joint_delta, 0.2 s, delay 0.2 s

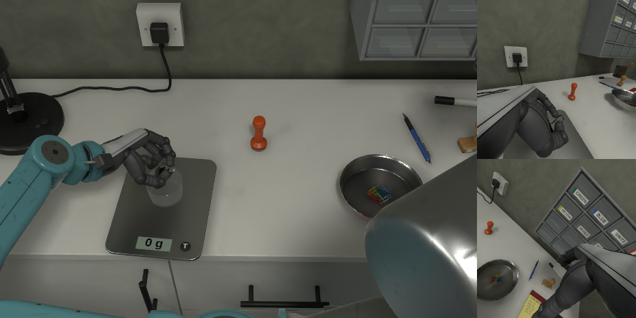R joints 132 36 -76 115 87 -101 77, 479 -120 301, 0 0 -100, 100 0 0, 96, tips 15 -12 123, 21 106 124, 4 106 125. L joints 85 87 -83 98 141 -44 -10, 505 352 87, -10 -72 -69, -99 15 0, 3, tips 18 -33 107, 18 -58 108, 6 -44 65. Torso joints 180. Camera -60 216 820, 63 2 -78, 2 -100 -1

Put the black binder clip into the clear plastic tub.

Rt500500500i500500500 L470491488489530523449497t501498498i501503499m500500500
